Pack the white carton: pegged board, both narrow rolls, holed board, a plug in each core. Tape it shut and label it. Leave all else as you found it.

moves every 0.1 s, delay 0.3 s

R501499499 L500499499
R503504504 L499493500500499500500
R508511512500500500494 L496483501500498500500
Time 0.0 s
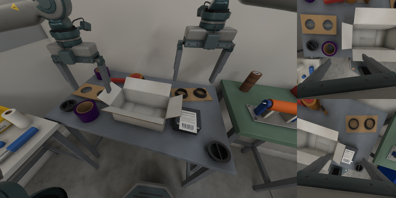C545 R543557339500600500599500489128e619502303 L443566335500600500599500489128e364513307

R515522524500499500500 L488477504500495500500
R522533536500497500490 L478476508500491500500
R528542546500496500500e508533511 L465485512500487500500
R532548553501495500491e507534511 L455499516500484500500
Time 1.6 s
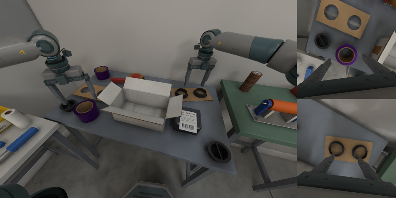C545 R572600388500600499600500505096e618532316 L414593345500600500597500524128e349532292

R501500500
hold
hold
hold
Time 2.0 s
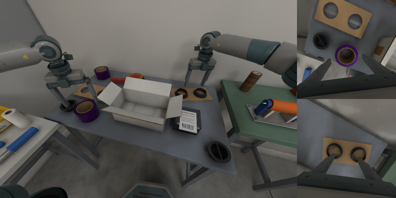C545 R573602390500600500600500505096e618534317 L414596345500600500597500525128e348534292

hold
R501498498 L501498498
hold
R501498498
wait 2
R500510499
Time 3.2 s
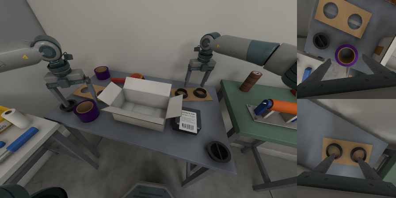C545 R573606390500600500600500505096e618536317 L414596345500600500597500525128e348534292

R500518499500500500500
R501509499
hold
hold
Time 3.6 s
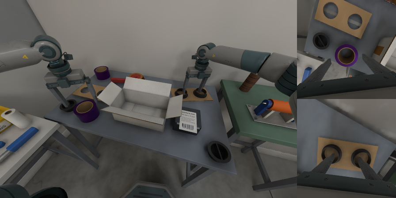C545 R573616390500600500600500505096e618541317 L414596345500600500597500525128e348534292

hold
R500499499500500500471
hold
hold
hold
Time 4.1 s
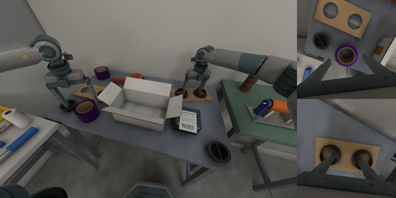C545 R573618390500600500600500505096e618542317 L414596345500600500597500525128e348534292

R501499499
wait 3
R501498499
R501493499
R500485499
R497471500
R493458502e491476502
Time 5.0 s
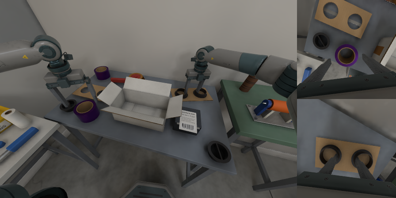C545 R573618390500600500600500505069e618542318 L414596345500600500597500525128e348534292

R487443505500501500500e484469505
R480432507500502500500
R470427506500504500500
R459428503500506500500
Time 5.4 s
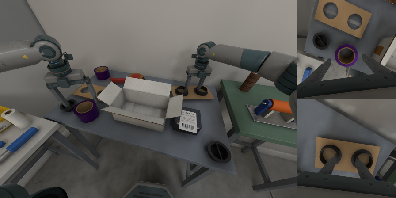C545 R572612390500600500600500505069e617539317 L414596345500600500597500525128e348534292

R448434495500508500500
R440442486500509500500
R435452475500509500500
R432461466500509500500
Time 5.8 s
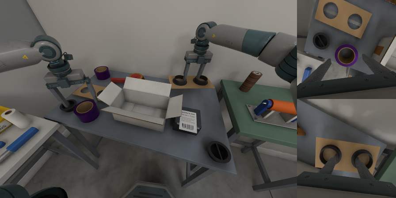C545 R564591392500600500600500501069e609527320 L414596345500600500597500525128e348534292

R432471458500508500500e473475502
R432478453500508500500
R432485449500508500500
R432492446500507501500
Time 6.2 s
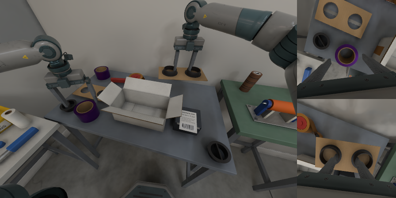C545 R544575387500600500600500492069e599518322 L414596345500600500597500525128e348534292

R434499444500507501500
R436507443499506501500
R439517445499506501500e467495507
R442526448499505501500
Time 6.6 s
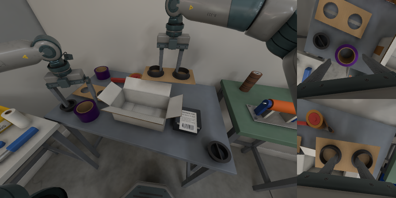C545 R523569372501600501599499483069e591510322 L414596345500600500597500525128e348534292

R449534455499504501500
R458539463500503500500
R470537474
R480530483500501501500
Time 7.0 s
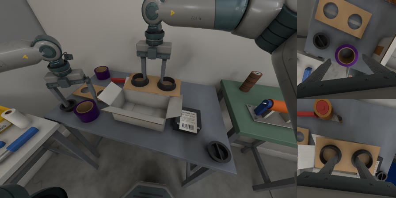C545 R501574354500600500597500476069e580508325 L415596345500600500597500525128e349534292

R490519491
hold
hold
hold
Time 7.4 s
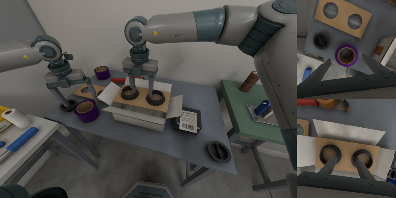C545 R491586346501600500596500474069e574512327 L415596345500600500597500525128e349533292

hold
hold
R501505499
R501511499500501500500
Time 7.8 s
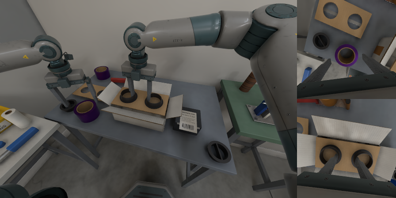C545 R490587345500600500596500473069e574513328 L415596345500600500597500524128e349533292

R501519499
R500525500
R500531499e497518506
R501537499e497519506
R501541499
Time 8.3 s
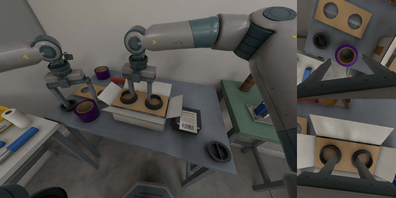C545 R490591345500600500596500473069e574516329 L415596345500600500597500525128e349534292

R501543499
R501541499
R501536499
R501528498
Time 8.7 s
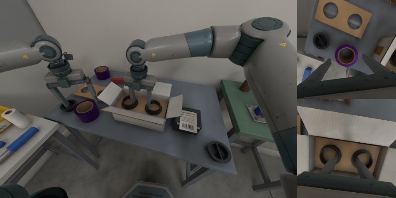C545 R490601345500600500596500473069e573520330 L415596345500600500597500525128e349533292

R501520499
R501512499
hold
hold
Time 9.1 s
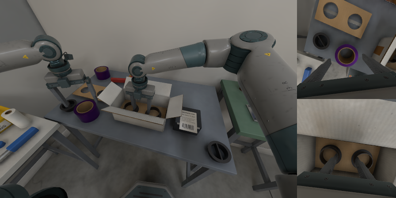C545 R490614345500600500596500473069e572529332 L415596345500600500597500525128e349533292

hold
R501500499500500500519 L501510500
L501521501
L501532501
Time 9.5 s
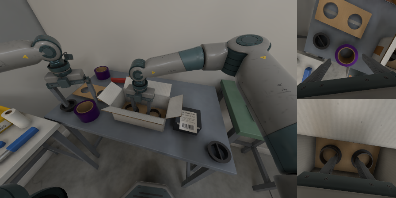C545 R490617345500600500596500473069e572529332 L415596345500600500597500525128e349533292

L501536500
L501533499
L501527498
L501517499
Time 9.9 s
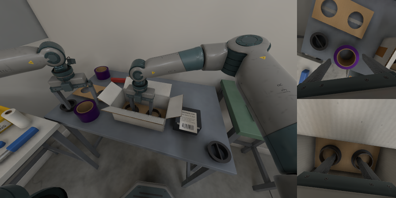C545 R490617345500600500596500473088e572530332 L415602346500600500597500525128e349535293

hold
L501503499500500499500
L501500499
hold
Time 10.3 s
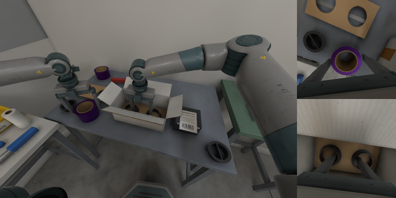C545 R490617345500600500596500473088e572530332 L415611346499600500597501525128e348539293

hold
R500488499 L501498499500500500480
R500475499
R500459499
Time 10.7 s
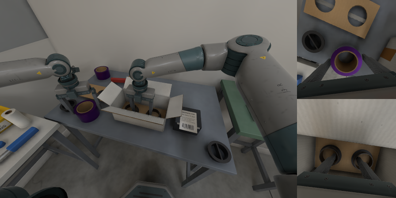C545 R490617345500600500596500473088e572530332 L415612346500600500597500525128e348539293

R502446498
R509437494e509463489
R517432489
R531434481 L501492499
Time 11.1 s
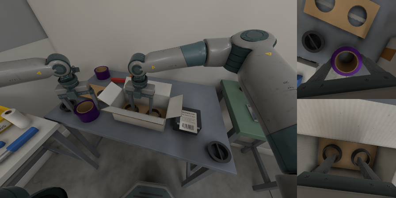C545 R490609345500600500596500473088e573526331 L415612346500600500597500525111e348539293

R544440474 L501484499e502491501
R556452467 L502470502
R564464463e562479472 L504456506
R564478462e562487472 L506439509501499501500
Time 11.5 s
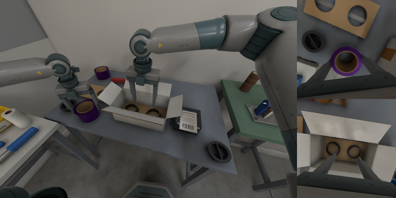C545 R496589342500600500596500473088e578514327 L415611345500600499597500525112e348539293

R560489464e557493473 L507426510501498501500
R549495471 L512419508500496500500
R537497478 L518419505500494500500
R522498486 L529428501500491500500
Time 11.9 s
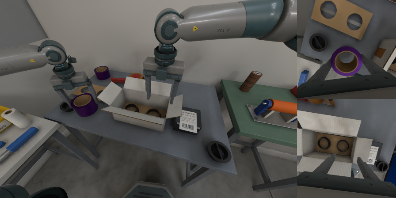C545 R514578332499600501596501473088e596506319 L416598348500600500597500525112e349534294

R512499492 L541441498500489500500
L558458497500488500500e537464532
L572473498500488500500e546463538
L582485501501489500500e554466543
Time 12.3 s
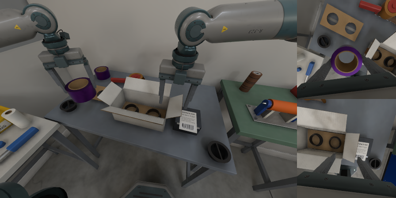C545 R525577325500600500596500473088e609506313 L421574350500600500595500532112e354524298

L586496503501490500500e559472545
L585508504500493500500e561481545
L580519503500495500500e561490544
R500499499 L569531501e553501539
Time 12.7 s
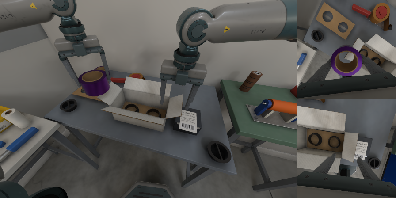C545 R526577325500600500596500473088e610506312 L443566350500600500590500544112e367513309

L556540498e544509533
L538545496e528515524
L522547496e516520518
L510547497e508524514
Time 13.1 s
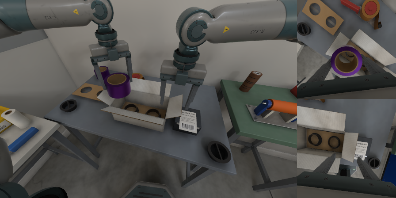C545 R526577325500600500596500473088e609506312 L467572351499600500587501549112e385508322

L503547498e502526511
L501541498e500523509
L500533498e500519507
L500521498e501513505
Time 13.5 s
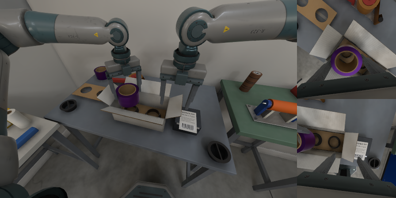C545 R526577325500600500596500473088e609506312 L474589350500600500587500549112e392515330

Le502507503
hold
hold
hold
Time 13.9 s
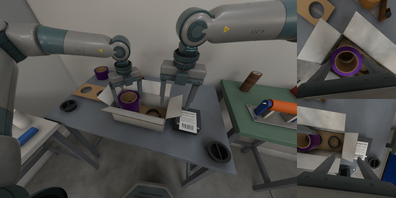C545 R526577325500600500596500473088e609506312 L474598350500600500587500549112e392520331

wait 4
L500498499
hold
hold
L500502499
L500506499
L500510499
L500512499
